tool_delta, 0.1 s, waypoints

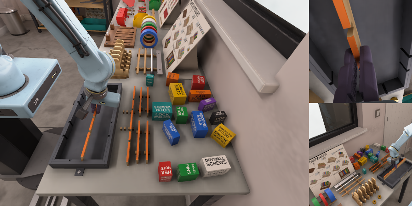R -190 448 380, -24 97 1, -97 -24 -3, 5. Base. Camera 510, 4 73 69, 100 -6 0

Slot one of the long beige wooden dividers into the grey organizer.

R501500500501500500496
